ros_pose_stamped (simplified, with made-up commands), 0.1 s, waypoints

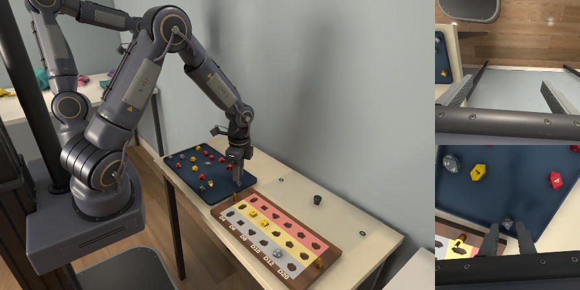R 470 -207 831, 0 0 -100, 84 54 0, 28. L 371 330 1039, 0 0 -100, 0 100 0, 110. Base. Camera 32 -793 1363, 46 74 -49, 84 -53 -2
right_pose: {position: {x: 0.4701, y: -0.2071, z: 0.8315}, orientation: {x: -0.480, y: -0.877, z: 0.000, w: 0.001}}
right_gripper: {position: 0.0275}
left_pose: {position: {x: 0.3711, y: 0.3297, z: 1.0385}, orientation: {x: 0.000, y: -1.000, z: 0.000, w: 0.001}}
left_gripper: {position: 0.1100}
base: {forward: 0.0000, left: 0.0000, turn_left: 0.000}

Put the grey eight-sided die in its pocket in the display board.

right_pose: {position: {x: 0.4711, y: -0.2079, z: 0.8091}, orientation: {x: -0.484, y: -0.875, z: -0.001, w: 0.001}}
right_gripper: {position: 0.0268}
left_pose: {position: {x: 0.3711, y: 0.3292, z: 1.0387}, orientation: {x: 0.000, y: -1.000, z: 0.000, w: 0.000}}
base: {forward: 0.0000, left: 0.0001, turn_left: 0.000}
